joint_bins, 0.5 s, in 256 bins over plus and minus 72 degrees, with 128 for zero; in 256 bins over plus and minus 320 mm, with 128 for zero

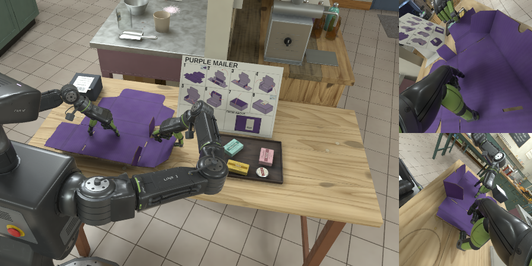R joints 75 51 -78 76 122 -75 -77, 499 -233 70, 0 10 -100, -7 99 10, 28, tips 16 17 106, 16 78 107, 6 44 74, -10 40 66, -22 39 59. L joints 63 31 -69 83 84 -59 -31, 524 55 14, 1 -1 -100, -28 96 -1, 68, tips 16 11 122, 15 -100 125, 6 -44 74, -10 -40 66, -22 -39 60. Torso joints 364. Base. Camera -376 -567 1051, 70 17 -70, 28 -96 5

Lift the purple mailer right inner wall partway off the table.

133 126 130 135 126 128 140 75 128 128 128 128 128 128 128 128 128 128 128 128 128 128 128 128 128 128 128 128 128 128 140 128 128 128 128 128 128 128 128 128 128 128 128 128 128 128 128 128 128 128
